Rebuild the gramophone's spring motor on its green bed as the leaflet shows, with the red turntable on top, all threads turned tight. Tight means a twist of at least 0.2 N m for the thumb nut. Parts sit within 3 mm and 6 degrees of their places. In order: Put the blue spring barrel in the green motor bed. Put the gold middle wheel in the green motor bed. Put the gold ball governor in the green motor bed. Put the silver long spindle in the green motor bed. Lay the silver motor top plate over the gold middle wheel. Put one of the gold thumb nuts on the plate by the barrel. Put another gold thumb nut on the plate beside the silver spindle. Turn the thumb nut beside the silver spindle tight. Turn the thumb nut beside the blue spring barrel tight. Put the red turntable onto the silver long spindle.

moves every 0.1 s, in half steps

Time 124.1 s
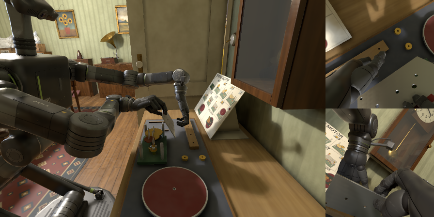C520 R497568421575566493565424493000t515540623i526551626m506553625r490543556l478541551e446551346 L506582427431566471428435523000t565404579i523420605m505416611r486421606l468432591e451541484

R492482500500498490500 L488510450510504508500
R492482498500498490500e504490500 L488510452510504508500
R492486498 L490508462508504508500
R494490498500500496500
R498494500
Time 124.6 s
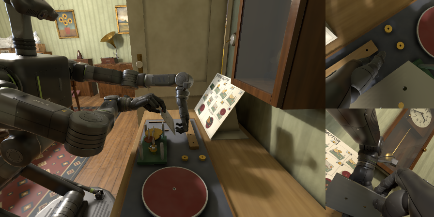C520 R496565420579562494561421494000t515540623i526551626m506553625r490543556l478541551e447550346 L504584419426564477432430521000t565404579i523420605m505416611r486421606l468432591e453539471

hold
L496498500
hold
hold
L490498498496500500500e498502514
Ri495487494 L482500498494500500500e496510526
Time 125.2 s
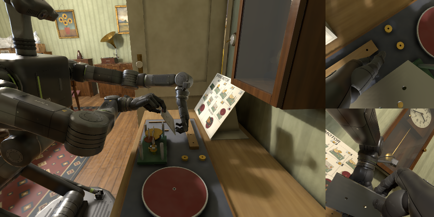C520 R496566420579561494561421494000t515540624i526551626m506553625r490543556l478541551e447550346 L504584419427564477432430522000t565404579i523420605m505416611r486421606l468432591e453539473

L478502498492500498500e492518532
L478500496492500500500
L478498496492500500500
L482494498494498500500
L486488500
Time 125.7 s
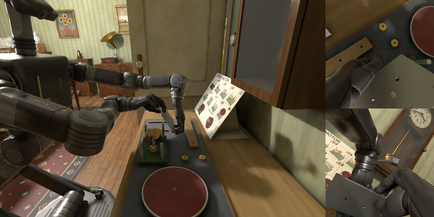C520 R496565421579561494561421494000t515540624i526551625m506553625r490543556l478541551e447550346 L499585418427563472432432526000t565404579i523420605m505416611r486421606l468432591e451543480

L488486500
L488484500
L490486500
R494494498502500494500 L496484502502500496500
R490494498506500488500 L502484502506500494500
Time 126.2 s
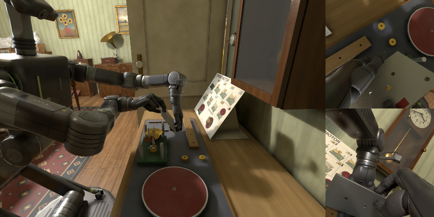C520 R496565421579561494560420494000t515540624i526551625m506553625r490543556l478541551e447550346 L497582418428563472431432526000t565404579i523419605m505416611r486421606l468432591e450543483

R488494498508498486500 L504484504508500492500
R488494498508498486500e492520496 L502484502508500492500
R488494498508498486500e490526496 L502484502508500490500
R488494500508498486500e488528496 L502484502506500492500
L502488502504500494500
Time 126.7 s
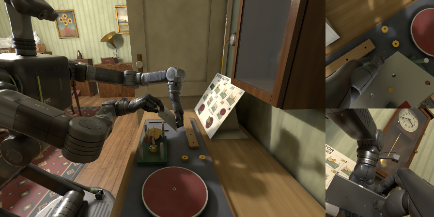C520 R494564420586551499551414489000t515540624i526551625m506553625r490543556l478541551e445555345 L499579419432570476427436521000t565404579i523420605m505416611r486421606l468432591e451541484

R496496500502500496500
hold
hold
hold
R486494494502500490500t506528487i494487494e492516494 L494488494500500496500l501500501
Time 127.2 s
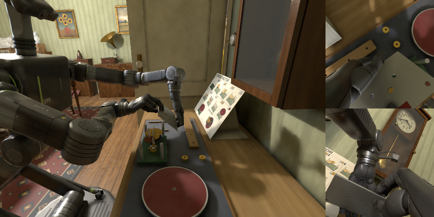C520 R494564421587550499549414489000t515540624i526551625m506553625r490543556l478541551e444555345 L499579420433570477426436521000t565404579i523420605m505416611r486421606l468432591e451540484

R476494490502500480500e482534490 L490482488500500490500
R472496486500500476500e476542488 L486476486500500488500
R472496486500500474500i496485493e474542486 L486476486500500488500
R472496486500500474500e474540488 L486476488500500488500l499500499
R474498486502500474500e474538488 L484476488500500488500
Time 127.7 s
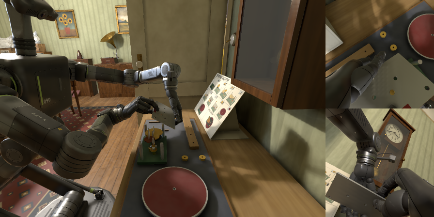C520 R488563418595532499532406489000t515540624i517551625m506552625r490543556l478541551e439565342 L497574417439576477420443521000t565404579i523419605m505416611r486421606l469432592e451540487

R474496486502500474500i502483492m499487492e472536488 L484474488500500490500
R474496486500500476500e470536486 L482474486498500490500i499501499
R472500478500500476500e468536480 L482480478498500488500
R472506472500500476500t503529486i499485493m502490494e466534474 L480486472500500488500
R474510466502500478500e462532472 L478490466500500490500
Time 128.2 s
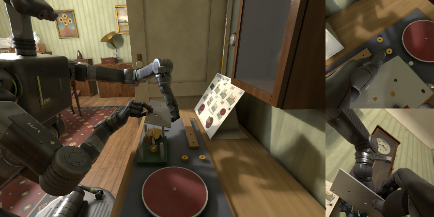C520 R482563414599514500513402488000t517539624i521551625m503550624r490543556l478541551e431574337 L493570413446581476416450521000t565404579i522420604m505416611r486421606l468432591e450539489

R474510466502500478500e462530472 L476488466500500490500i501500500
R472510468502500478500t501529486m497487493e462530472 L474490466500500490500
R474510470500500478500e462526474 L476492468500500490500
R480510476500500484500 L482498474500502492500
R488514482500500488500 L488504482
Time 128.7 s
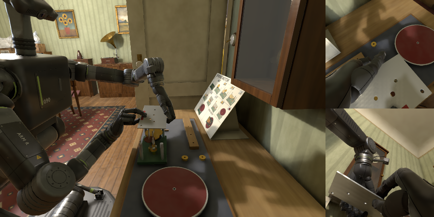C520 R476565405600494500494401488000t517539624i521551625m507551624r490543556l478541551e422580331 L488569404454585477412458521000t565404579i523420605m505416611r486421606l468432591e450539487

R492516488500500492500 L490508488500500496500
R492516488500500494500t501529486i499486494 L492508490
R490514488502500494500 L492508488498500496500
R492514488502500494500i498488494e484512494 L492508488498500496500
R494508492500500496500i497492497m497486492 L494504492
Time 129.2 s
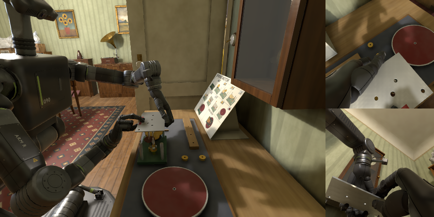C520 R474570402599488500488401488000t516539624i525549625m507552625r490543556l478541551e419582329 L486572401456586476411460521000t565404579i523420605m505416611r486421606l468431591e450541486

R496502498 L496500498
Ri497491496 Li501500500
hold
hold
hold
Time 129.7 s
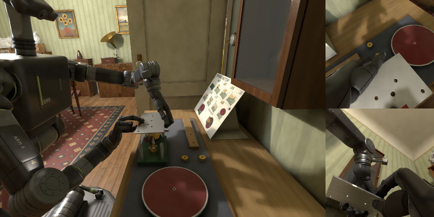C520 R474570402599488500488401488000t516539624i523550625m508552625r490543556l478541551e418582329 L486572401456587476411461521000t565404579i524419605m505416611r486421606l468431591e450542486

Li500501500
R500496502
Li499501500
hold
Rt501530485m496486491
hold
Li500501499
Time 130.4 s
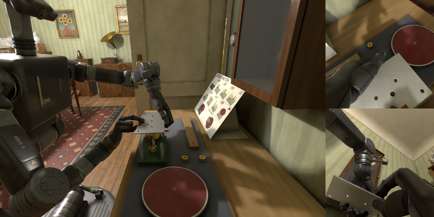C520 R474570402599488500488401488000t516539624i523550625m508552624r490543556l478541551e418582329 L486572401456587476411461521000t565404579i523419605m505416611r486421606l468431591e450541486

R498502500 L498500500
R498508498500498502500 L498508500500498502500
R498512498500496502500 L498514502500496502500
R498512498 L498514502
R498510500500498500500 L498510502
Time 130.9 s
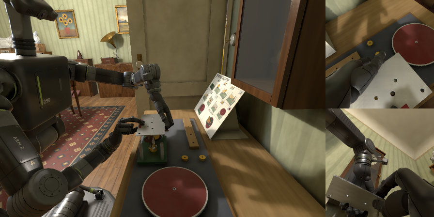C520 R474573402599489501489401488000t515539624i523550625m508552624r490543556l478541551e418583329 L486575401456586475411459519000t565404579i523419605m505416611r486421606l468431591e450543486

R498510502 L498510500
R498506502 L498506500
Li501501500
hold
Ri498492496
